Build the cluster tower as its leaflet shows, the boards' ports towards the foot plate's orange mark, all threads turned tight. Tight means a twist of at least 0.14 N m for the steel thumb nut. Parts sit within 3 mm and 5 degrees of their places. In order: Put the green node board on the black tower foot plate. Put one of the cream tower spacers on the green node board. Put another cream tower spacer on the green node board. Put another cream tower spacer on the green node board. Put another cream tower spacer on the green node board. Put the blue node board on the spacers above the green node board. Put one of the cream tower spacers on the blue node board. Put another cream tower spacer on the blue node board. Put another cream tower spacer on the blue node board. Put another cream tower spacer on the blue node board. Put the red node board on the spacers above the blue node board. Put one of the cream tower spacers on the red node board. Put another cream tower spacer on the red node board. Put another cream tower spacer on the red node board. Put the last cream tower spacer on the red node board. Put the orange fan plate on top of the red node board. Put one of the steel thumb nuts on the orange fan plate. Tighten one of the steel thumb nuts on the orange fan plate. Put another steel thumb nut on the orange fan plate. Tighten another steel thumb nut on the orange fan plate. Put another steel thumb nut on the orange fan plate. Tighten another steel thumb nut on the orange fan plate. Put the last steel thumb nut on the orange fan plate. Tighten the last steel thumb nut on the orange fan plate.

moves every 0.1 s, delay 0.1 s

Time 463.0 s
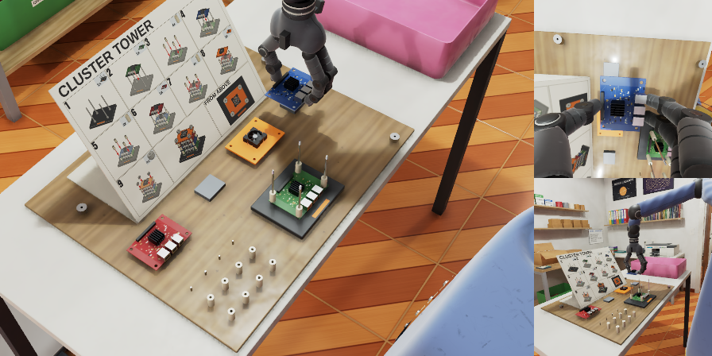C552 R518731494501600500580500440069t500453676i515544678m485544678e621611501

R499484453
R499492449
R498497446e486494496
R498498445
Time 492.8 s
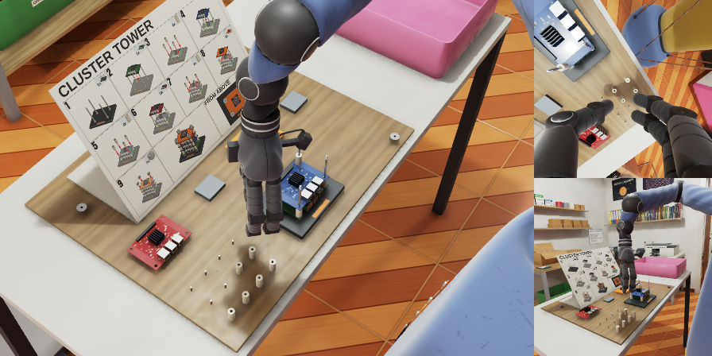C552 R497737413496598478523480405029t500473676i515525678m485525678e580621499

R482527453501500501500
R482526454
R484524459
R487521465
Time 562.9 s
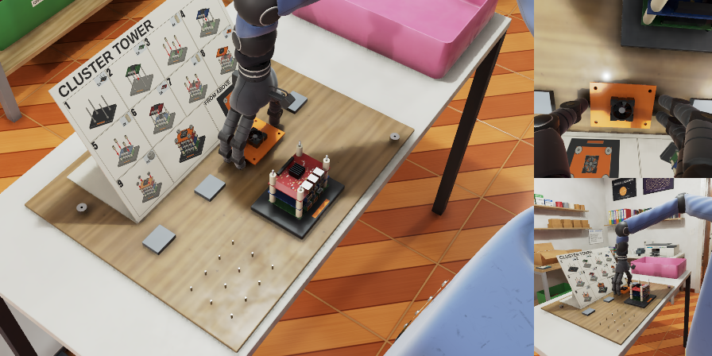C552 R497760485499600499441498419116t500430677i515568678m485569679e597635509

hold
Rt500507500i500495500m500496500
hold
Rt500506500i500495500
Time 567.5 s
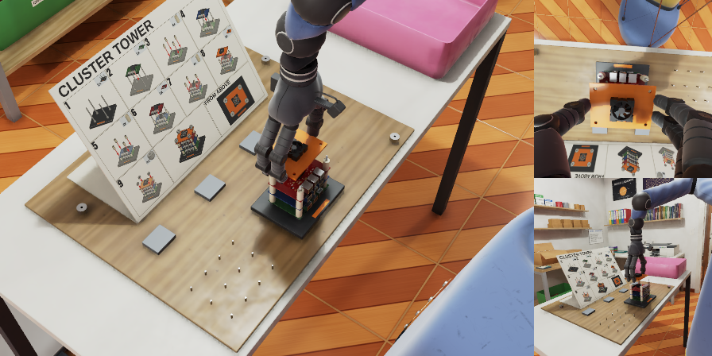C552 R516731451499600499441498419100t500436676i515559678m485559678e608610499

R507504493e502501500
R506505494501501500500
R503505496
R501506497
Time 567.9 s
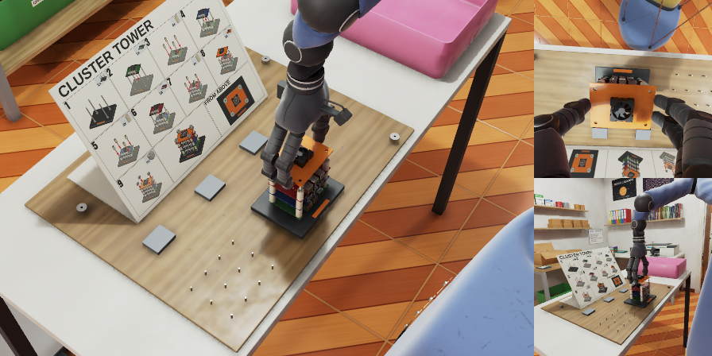C552 R518734449499600500440499420100t500436676i515559678m485559678e608610499

R500505499
R500504499
hold
R500500498
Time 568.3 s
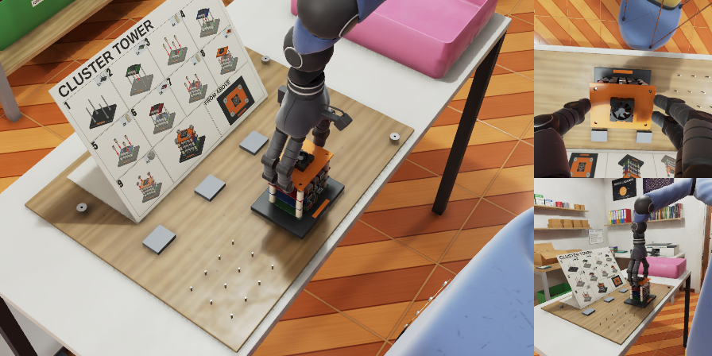C552 R518736449499600499440499420100t500436676i515559678m485559678e607611500

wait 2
R500500499
R500501499
R500503499
R499503499
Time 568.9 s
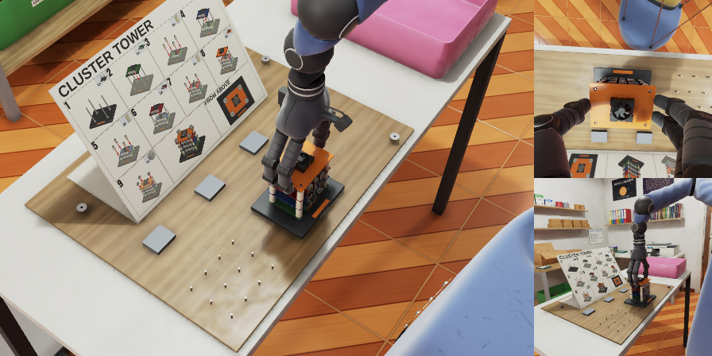C552 R518736449499600499440499420100t500436676i515559678m485559678e607612501

R500503498
R500502498
hold
hold
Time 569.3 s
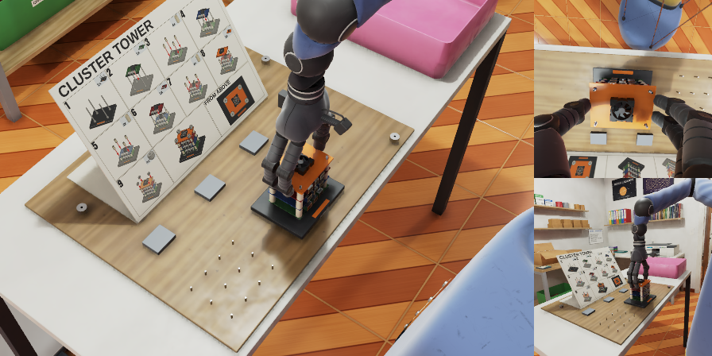C552 R518738449499600499440499420100t500436676i515559678m485559678e606613501

hold
Rt500504500i500497500m500498500
Rt500501500i500499500m500500501
Rt500498500i500502500m500502500
Rt500497500i500503500m500503500
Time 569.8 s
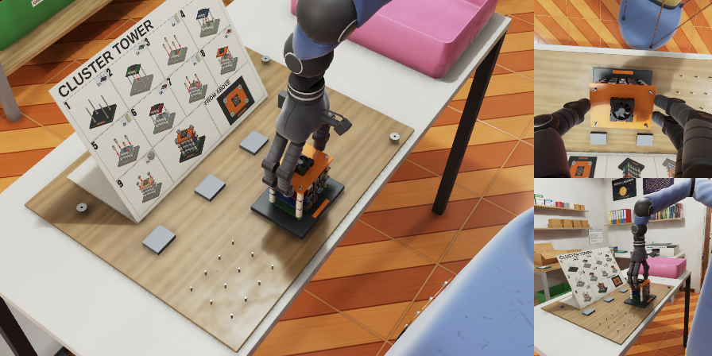C552 R518738449499600499440499420102t500435676i515560678m485560678e606613501

Rt500496500i500504500m500504500
Rt500494500i500507500m500507500
Rt500497500
hold
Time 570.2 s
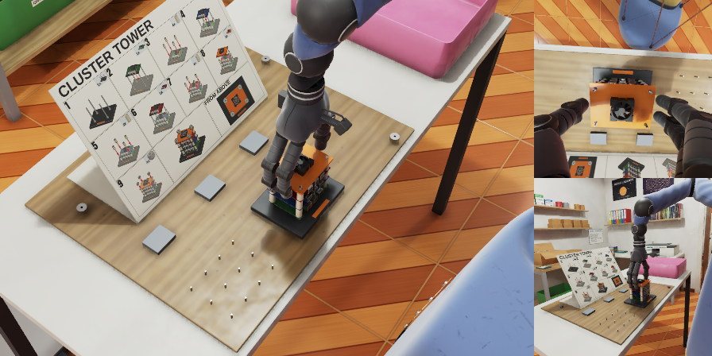C552 R518738449499600499440499420114t500430676i515567678m485567678e606613501

Rt500501500
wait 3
R500496499
R500490499
R500486498
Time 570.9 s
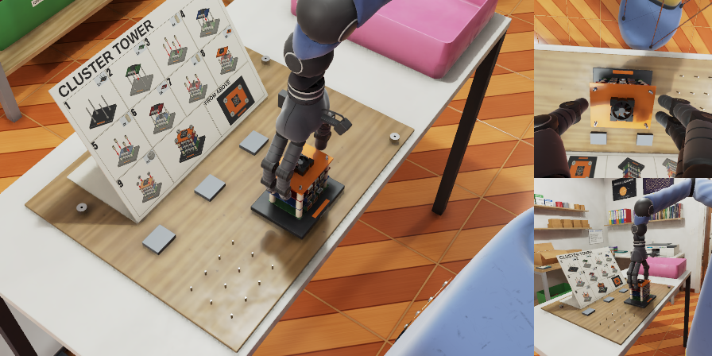C552 R518737449499600499440499420114t500431676i515567678m485568678e607612501

R500485498
R499488499
hold
hold
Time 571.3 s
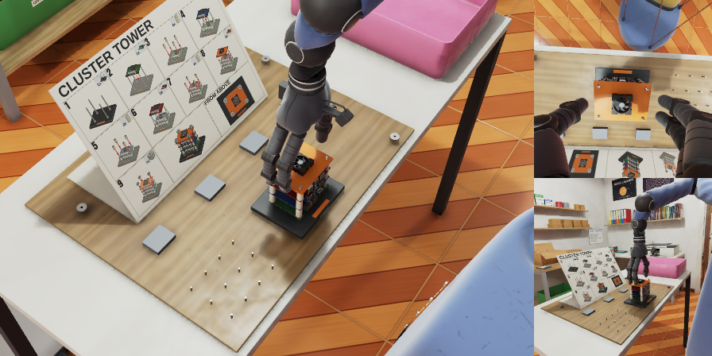C552 R518732449499600499440499420114t500431676i515567678m485568678e609610500

hold
R500496498t500509501i500491501m500492500
R501492499500499500500t500513501i500487501m500488500
R503488501500496500500t500511500i500488500m500488500e510493497
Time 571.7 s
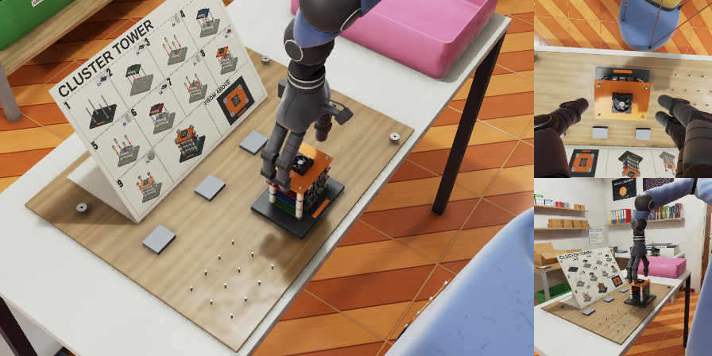C552 R518731449499600499440499420105t500435677i515563678m485564678e609609499

R507486504500492500500t500506500i500489500m500488500
R514487509500486500500t500503500i500489500m500488500
R520491515500480500500t500504500i500488500m500488500
R525495519500474500500t500507500i500488500m500488500
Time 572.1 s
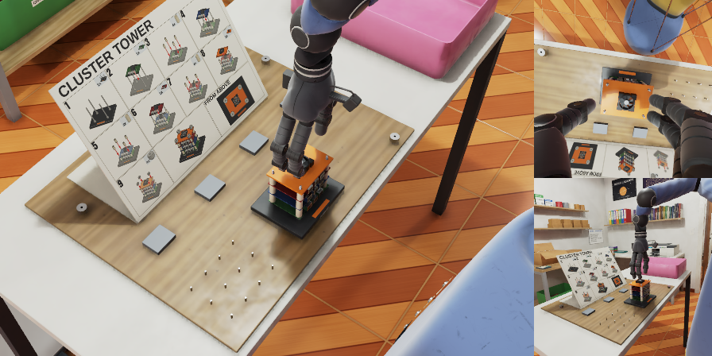C552 R523726452499600499454499411082t500444677i515548678m485549678e619607499

R528499520500471500500t500509500i500488500m500488500e537503502
R528502520500470500500t500511500i500488500m500488500
R527505519500470500500t500512500i500487500m500488500
R525510519500470499500t500512500i500487500m500488500
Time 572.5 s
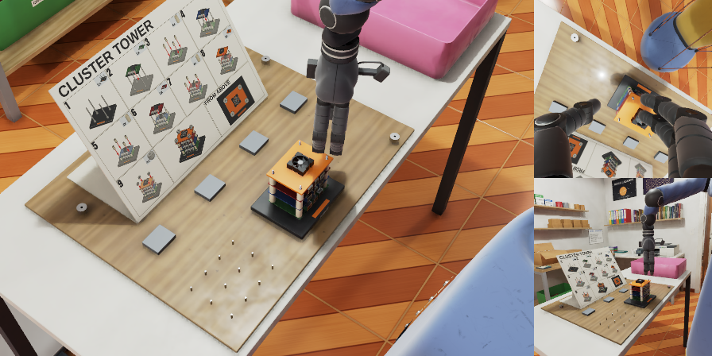C552 R535727462499600498495498400056t500455677i515534678m485534678e635609500

R525514519500470499500t500512500i500494500m500495500e526511504
R524517518501470499500t500513500i500495500m500494500e524512504
R524518517501470500500t500505500i500498500m500499500e526514504
R525518517500470500500t500502499i500495499m500495499e525515503
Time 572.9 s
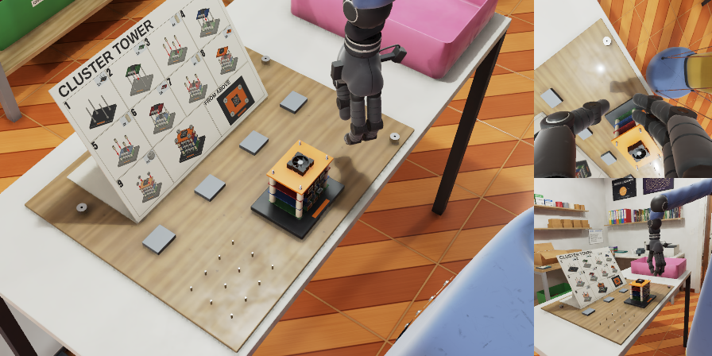C552 R545734470501600497539497408032t500470677i515525678m485525678e645614501

R525518518500470500500t500504500i500498500m500498500
R524518518501470499500t500504499i500498499m500498499
R524518518501470499500t500506499i500497499m500497499
R524518517501469500500t500501500i500500499m500499500e523514500
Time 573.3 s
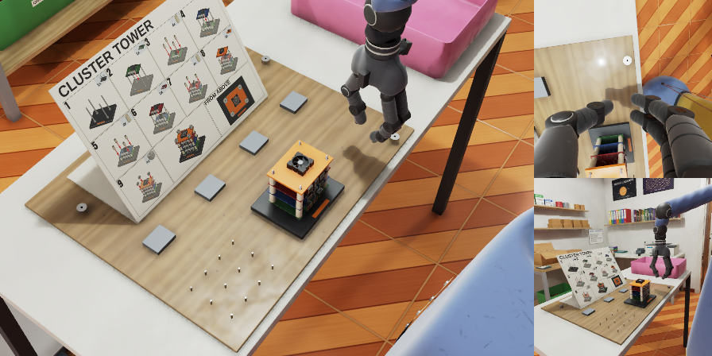C552 R558743479503600497579496439024t500475676i515521678m485522677e655621502

R524518517501470500500t500502500i500499500m500498500
R521516515501473499500t500500501i500502501m500501501
R518513513501477499500
R513509509501484500500
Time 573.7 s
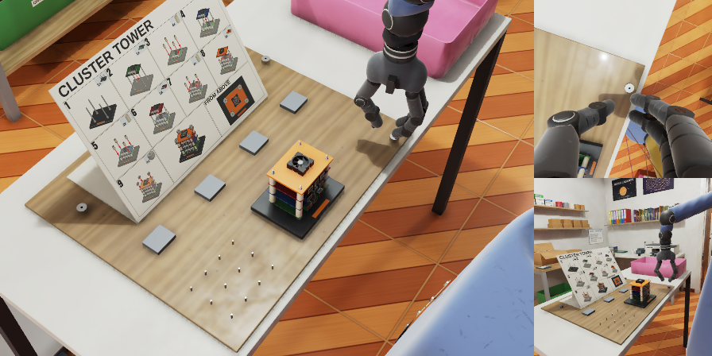C552 R566750485504600499596496471023t500476676i515521678m485522678e663626502

R508505505500490500500
R503502501
hold
R500498499501500500500
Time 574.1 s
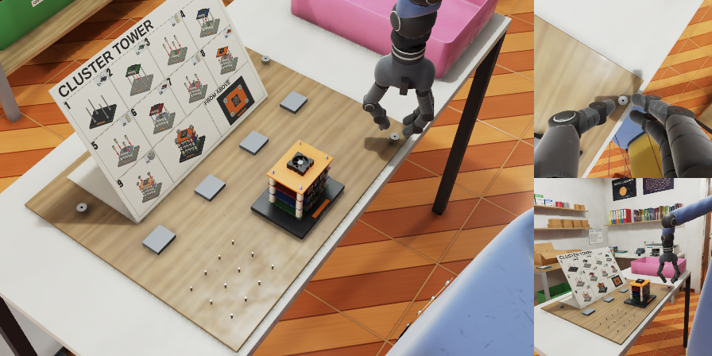C552 R569752488504600499599496484024t500476677i515522678m485522678e665628502

R500498499
hold
hold
R499501499e499499500
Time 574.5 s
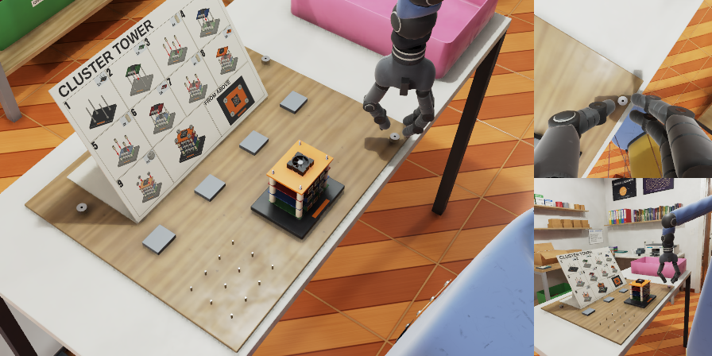C552 R569752488504600499599496484024t500476677i515522678m485522678e666628502

R499504499e499502501
R499507499e498505502
R499511498
R499511498
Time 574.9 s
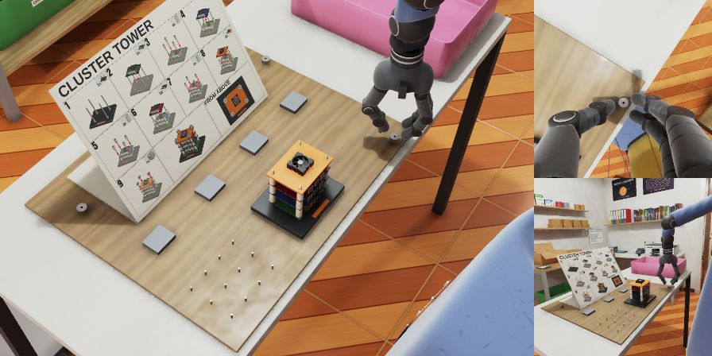C552 R569757488504600499599496484024t500476677i515522678m485522678e664629503

R499510499
R500507499
R500504498
hold
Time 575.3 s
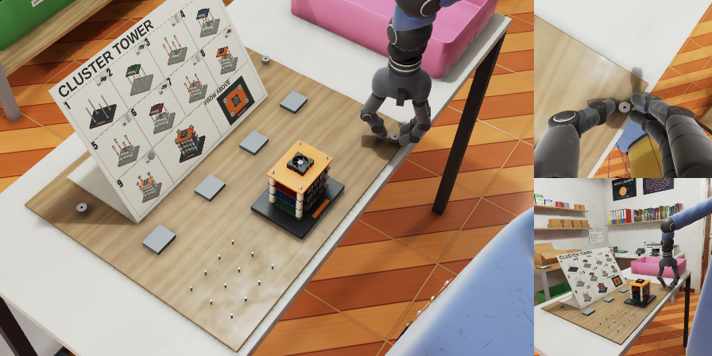C552 R569760488504600499599496484024t500476677i515522678m485522678e663631504

hold
hold
Rt500506500i500495500m500495500
hold
Rt500506500i500495500m500495500
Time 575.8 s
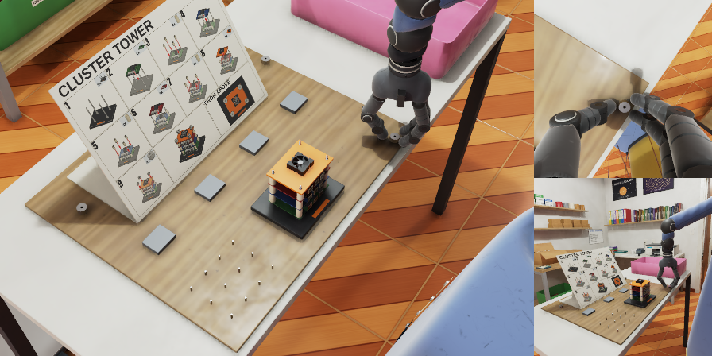C552 R569760488504600499599496484016t500480677i515519678m485519678e663631504

Rt500506500i500495500m500495500
Rt500506500i500495500m500495500
Rt500500499i500495500m500499500
R500499499t500499499i500494500
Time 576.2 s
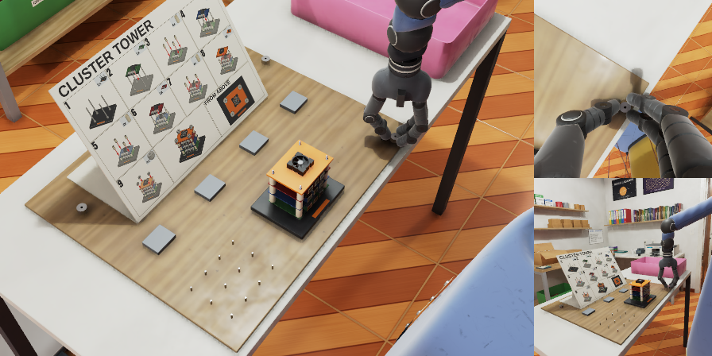C552 R569760488504600499599496484009t500483677i515514678m485517679e663631504

Ri500494500
Ri500494499
Rt500504499i500499499m500496499
Rt500507498i500498498m500495498
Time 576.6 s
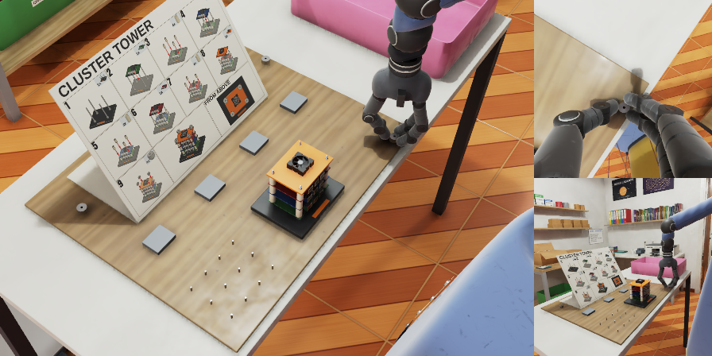C552 R569760488504600499599496484009t500482677i515510679m485516679e663631504

Rt500506498i500500499
R499498499i500498499
R499496498
R497493495500496500500
